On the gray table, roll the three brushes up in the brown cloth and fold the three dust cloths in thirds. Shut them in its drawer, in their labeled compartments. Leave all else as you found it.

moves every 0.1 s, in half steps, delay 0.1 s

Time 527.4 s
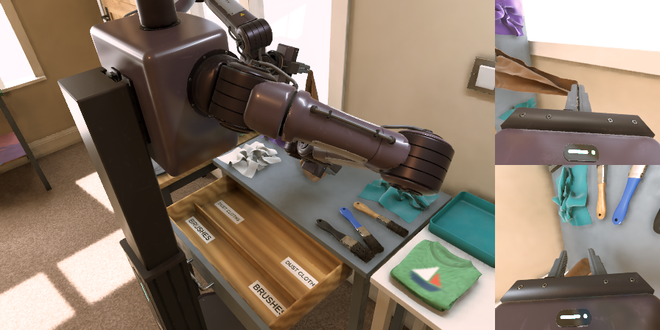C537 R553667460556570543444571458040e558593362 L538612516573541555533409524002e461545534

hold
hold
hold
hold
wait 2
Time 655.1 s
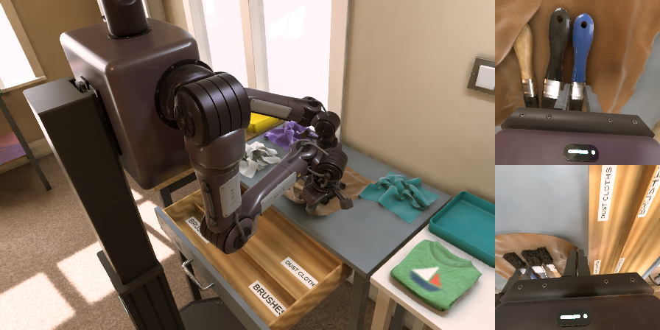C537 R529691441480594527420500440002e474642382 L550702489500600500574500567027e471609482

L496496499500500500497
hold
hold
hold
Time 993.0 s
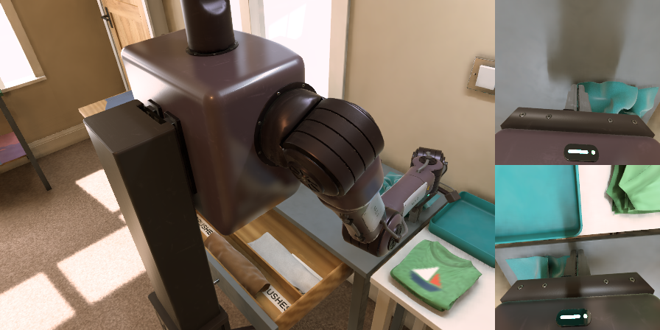C537 R605704434501600502420502440002e546633366 L575704465504600503580495560002e489629452

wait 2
R497490498500500497500 L493490500
R495476496501500496500 L492476501
R492466497502500497500 L495466504501500498500
R492464497502500497500 L494464501
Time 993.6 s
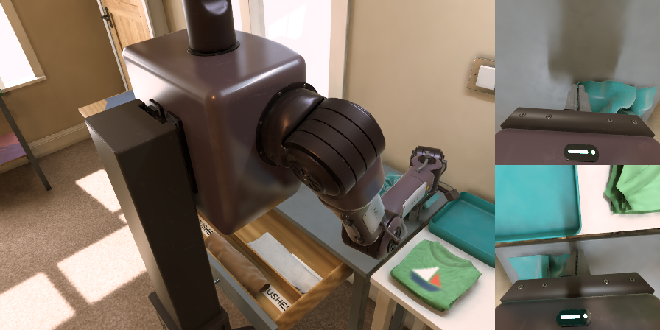C537 R605701434503600502420504440002e544634364 L575701466504600503580495560002e487630451

R492464497502500497500 L493464502503500500500
R495468496502500497500 L494468501
R497482498 L497480500
hold
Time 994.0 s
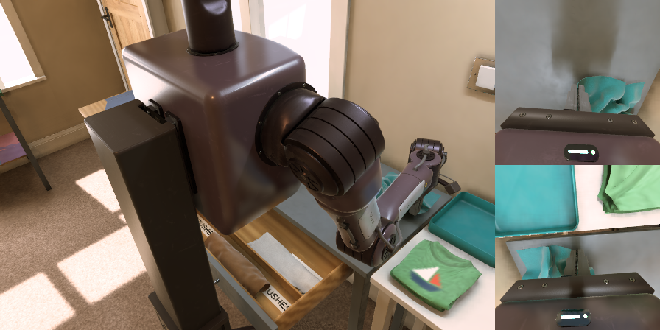C537 R604694434505600504420507440002e542636362 L574694466505600504580494560002e487631449

hold
R497498500
hold
hold
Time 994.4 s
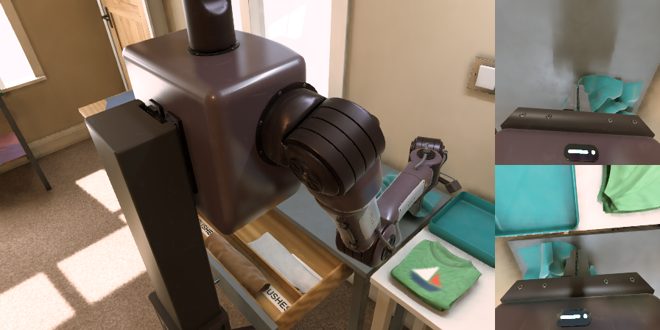C537 R604694434506600504420507440002e542636362 L574694466505600504580494560002e487631449

hold
R496498499
hold
hold
hold
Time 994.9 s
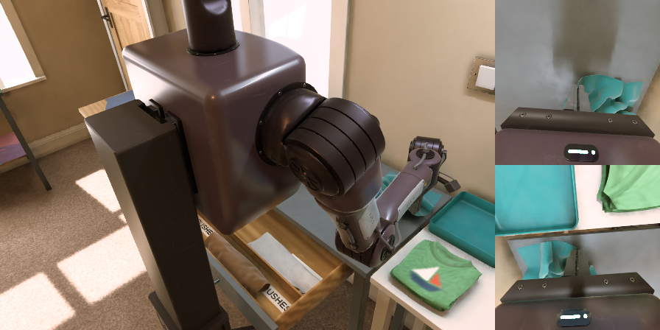C537 R603694434506600504420507440002e542636362 L574694466505600504580494560002e487631449

R497480500502500497500 L494480511504500495500
R496462502505498494500 L489460522506500492500
R496454502506498492500 L485454526504500491500
R496454502506500492500 L485454526505500494500
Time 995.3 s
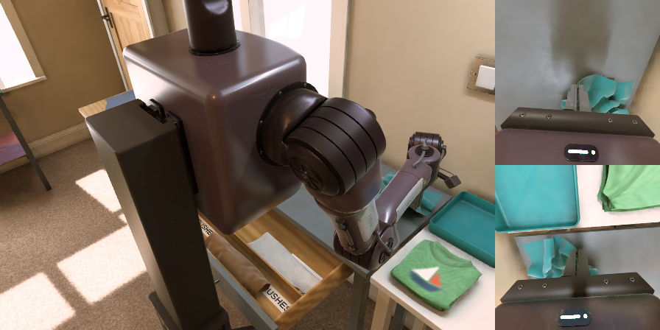C537 R603688434509599506421511440002e541636361 L573688470509599507579489560002e485632449

R498456503506500492500 L487456528505500494500
R498456506506500492500 L489454527507500490500
R502450511510500487500 L493450530511500486500
R503442515515500481500 L496442535515500481500
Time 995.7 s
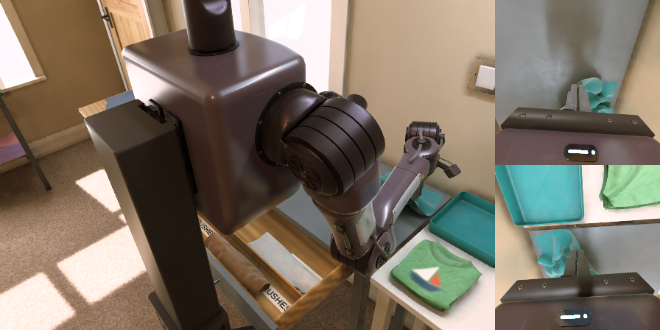C537 R603677436517598513422521441002e539638359 L571677477517598513578479559002e480635448

R505440516517500478500 L498438536516500479500
R507438518517500478500 L498438536517500478500
R508438519516500479500 L498438536517500478500
R510440520517500478500 L499440537517500478500
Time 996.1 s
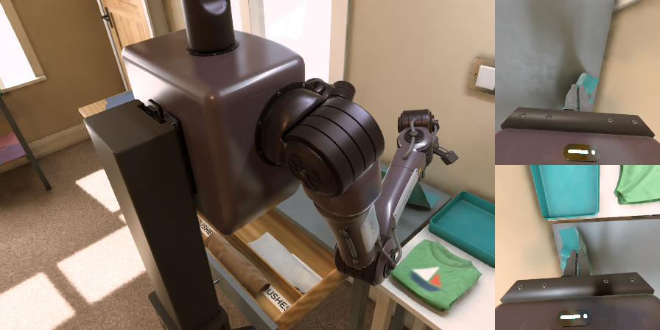C537 R605664440532591524427541444002e541638353 L570663485533591525573459555002e473636453

R514444521517500478500 L507444533517500478500
R520448520517500478500 L515448529517500478500
R523448523517500478500 L521450526516500479500
R523450523517500478500 L521448526517500478500
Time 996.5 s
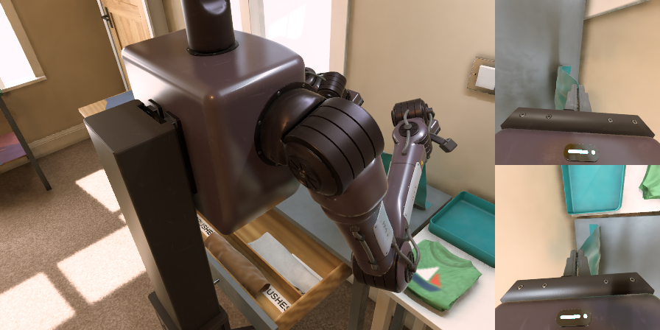C537 R609652445547581535436559451002e549636347 L574652492547581536565441549002e466632465

R523450523519500479500 L519448527515500477500
R521450521517500481500 L518450526515500477500
R520456520515498481500 L519456522515500481500
R521464519512498484500 L518464519512500484500
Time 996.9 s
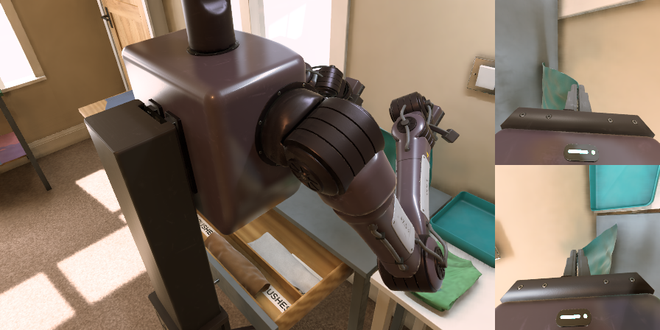C537 R614642450559568544446574459002e558631342 L578642498559568545554426541002e460624479

R522468514511500486500e527482498 L519468517512502484500
R519470515511500486500e525482497 L518470516511500486500
R510482507507500490500 L508480509506500492500
R502492501 L500492503502500497500
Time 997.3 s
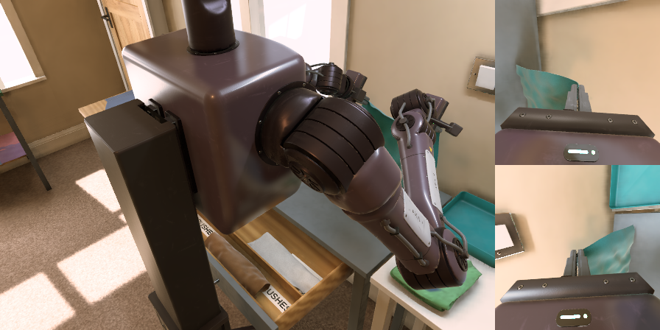C537 R618636454564559549453581464002e564628341 L582636502564559549547419536002e458618485

hold
hold
hold
hold
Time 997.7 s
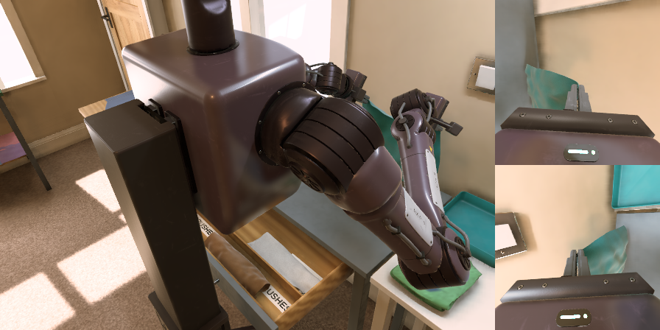C537 R618636454565559549453581464002e564628341 L582636502565558549546419536002e458618485

R500500497 L500498497
R500500497 L501498496
R500500497
hold
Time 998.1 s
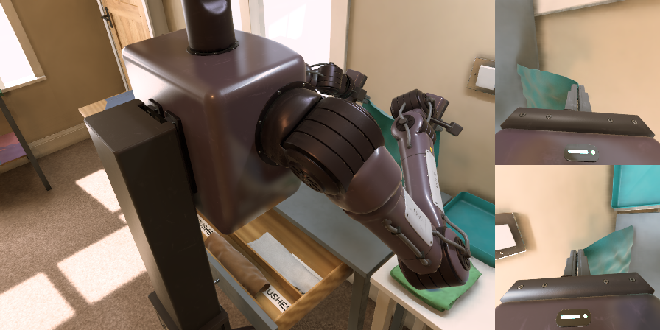C537 R618636454564559549453581464002e564628341 L582636501565559549546419536002e459618485

hold
hold
hold
hold
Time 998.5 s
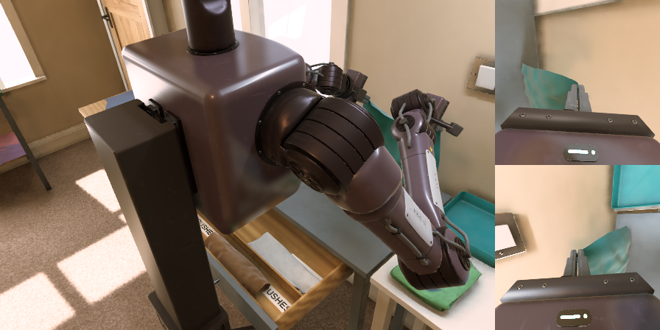C537 R618636454564559549453581464002e564628341 L582636501565559549546419536002e459618485

hold
hold
hold
hold
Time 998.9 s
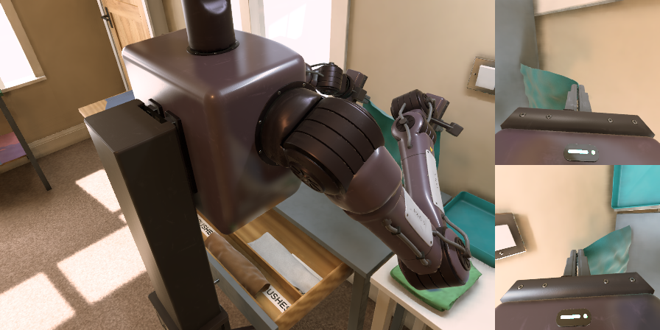C537 R618636454564559549453581464002e564628341 L582636501565559549546419536002e459618485

hold
hold
hold
hold
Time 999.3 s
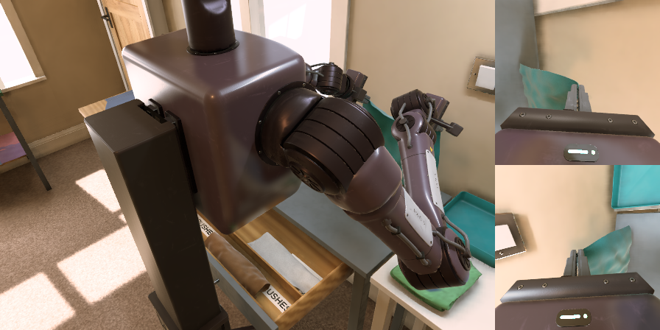C537 R618636454564559549453581464002e564628341 L582636501565559549546419536002e459618485

hold
hold
hold
R500518497499500502500 L496512502499500502500
R501538496 L494528505498500503500
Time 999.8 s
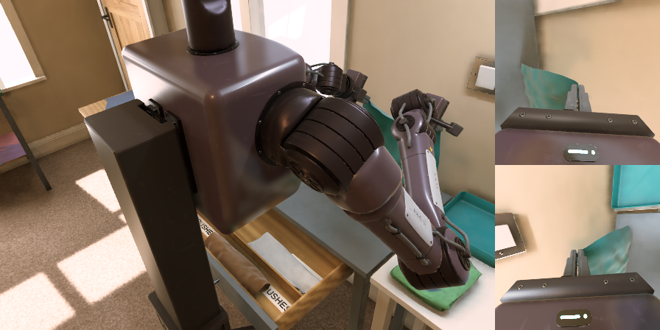C537 R618636454564559549453581464002e564628341 L582636501565559549546419536002e459618485

R502546494498500503500 L494534505498500503500
R499540492498502503500 L489530502499500504500
R476528479498500506500 L471522485498500506500
R453516462495500506500 L453514466495500506500
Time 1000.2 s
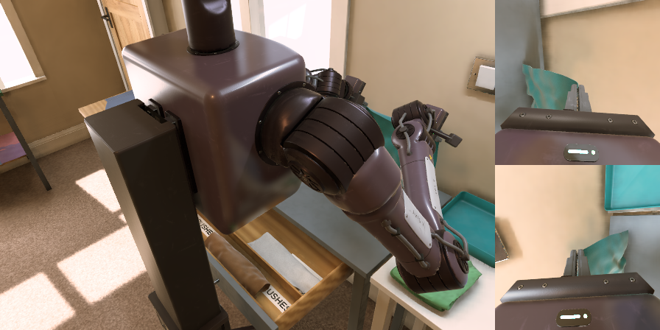C537 R619646453563561547451579463002e563629340 L581643503563561548549421537002e457618485

R444510455495500506500 L443510456494500508500
R445512456494500508500 L444510458494500508500
R453524462492500511500 L452524464493500510500
R462538471490500513500 L457540470490500513500
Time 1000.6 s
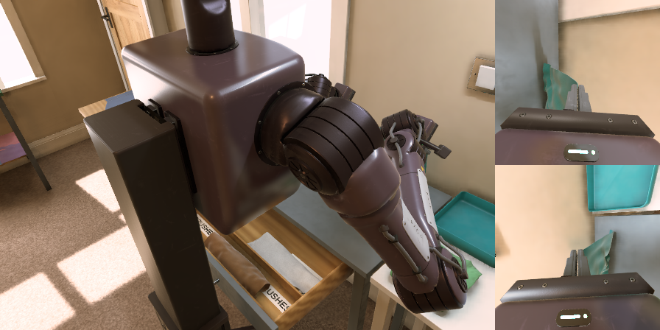C537 R608649444560566545447575460002e558631332 L570646494560566545553425540002e450622482

R465544473489502514500 L462548471488500516500
R463542472489502514500 L462546471489500517500
R463540469489500514500 L460544470491498516500
R461542468486500515500 L459544469489498514500
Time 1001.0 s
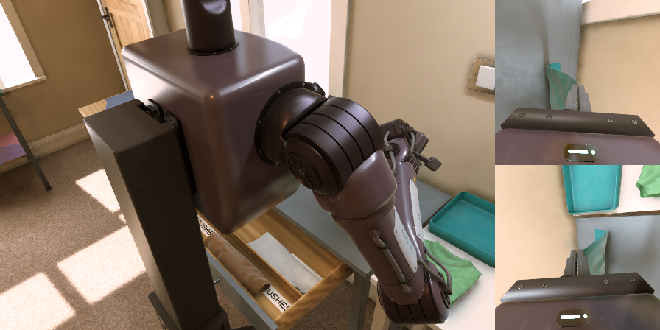C537 R599659438551576539439564454002e549635329 L560657487551577538562436546002e446630472

R460542470489500514500 L457544467489500514500
R463542469489500514500 L459544469489500514500
R462542471488500516500 L462544471488500516500
R463542472488500516500 L462546471489500517500
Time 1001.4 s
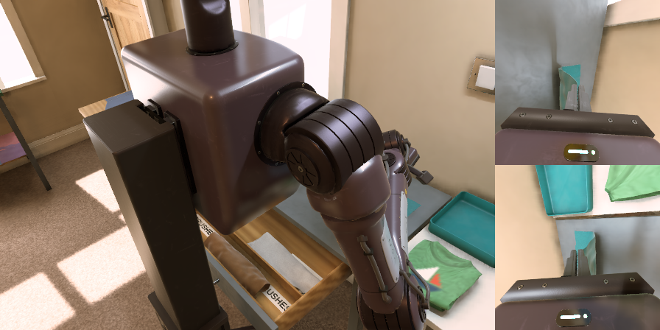C537 R591667432543584533433555450002e542638328 L552665481544584533567445550002e444634464

R465542471488500516500 L462544471489500517500
R465542471486500515500 L462544471488498516500
R463542472486500515500 L460544470488498516500
R462542471489500514500 L460544470489500517500
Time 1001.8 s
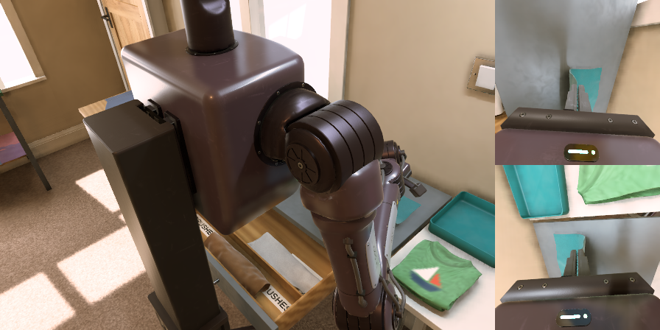C537 R584677426533591525427541445002e533640329 L544675475533591525573459555002e444639452

R462540471489500514500 L460544470489500517500
R465540471488500516500 L462542471488500516500
R468538473489502514500 L465538473490500513500
R468534476492500511500 L467536475492500511500
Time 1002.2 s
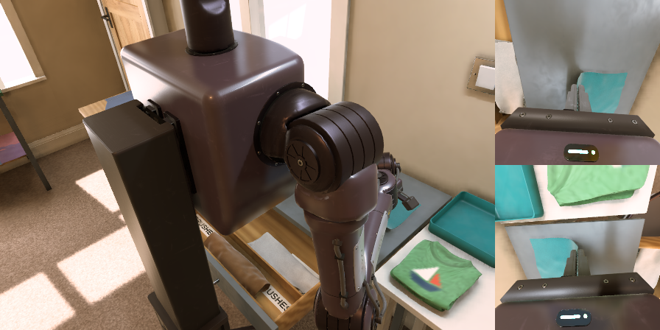C537 R575687419520597516423526442002e524641330 L535686468521597515577475558002e444641439

R470532477492500511500 L467534477492500511500
R470532477492500511500 L470534477492500511500
R471532478492500511500 L470534477493500512500
R473532477490500510500 L468536476493500512500
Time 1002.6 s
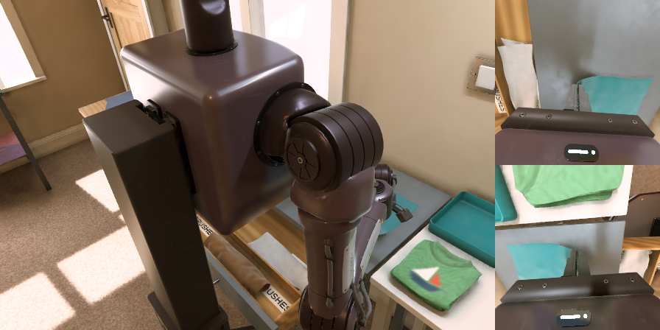C537 R568695414512599510421516440002e519641330 L528694463512599509579485559002e443642435

R471534475489500512500 L468536476490500513500
R470532477490500513500 L469532479490500513500
R481518485 L479520484494500508500
R492504494498500503500 L492506494
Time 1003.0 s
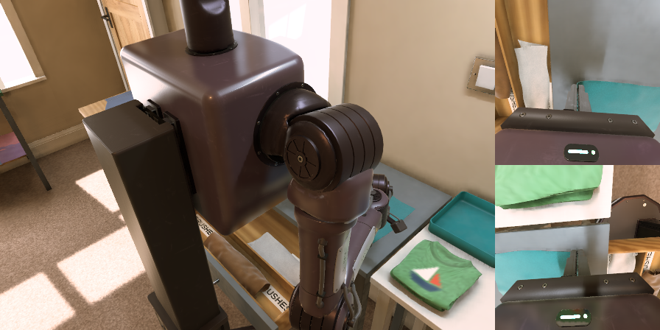C537 R562702410503600503420504440002e515641330 L522702458503600502580496560002e443642431

R498500499
hold
hold
hold
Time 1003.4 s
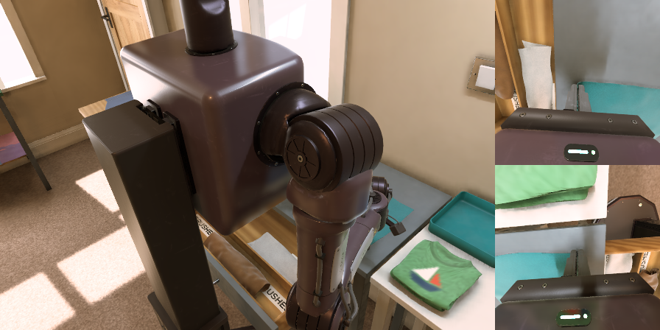C537 R562702410503600502420503440002e515642331 L522702458503600502580496560002e443642431

hold
L499500502
hold
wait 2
R498496496502500497540 L497496498501498498540
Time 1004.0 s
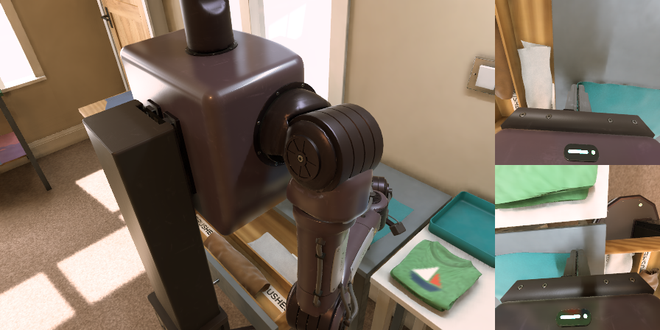C537 R562702410503600502420503440002e515642331 L522702458503600502580496560002e443642431

R494492495504500495540 L495492496504498498540
R492490494502500497540 L494492495504500498540
R492488494502500497540 L495490496502500497540
R492486494501500498539 L497484498501500498540
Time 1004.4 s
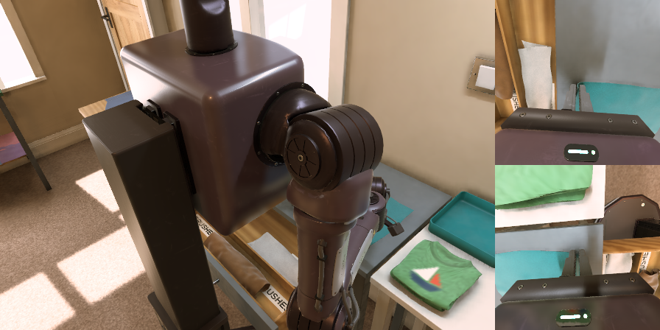C537 R561701409505600504420507440014e515641328 L521701458505600504579494560014e441641432

R495478496 L500476500
R506462502 L508462506
R516452512 L518452513
R525464519 L527466523499500502500e555500467
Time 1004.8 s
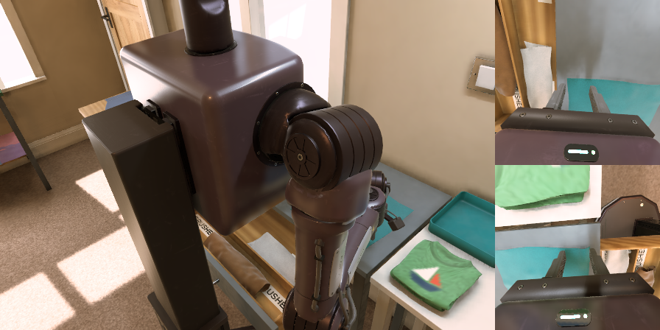C537 R562693410506600504421507440045e513641330 L523693459505600504579493560046e448642421

R532484524498500503500 L534486528498500503500e549502502
R535492527496500505500 L536492532498500503500e552500517
R535496529498502503500 L539494532498500503500e552498527
R535510527496500505500 L537510531498500506500e544500541
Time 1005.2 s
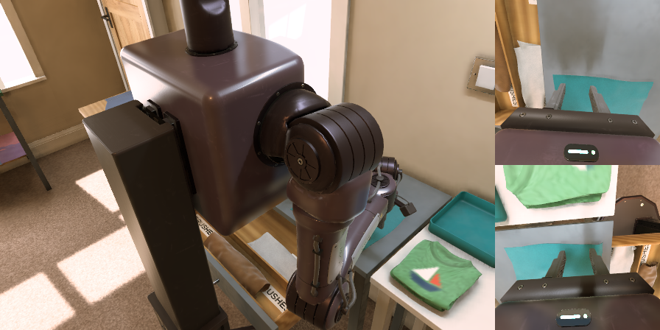C537 R570691416503600503420504440045e517642340 L531691466503600502580497560046e459641423

R535522524495500506500 L535522527496500505500
R521516516 L519516517498500503500
R506504505 L505504506
hold
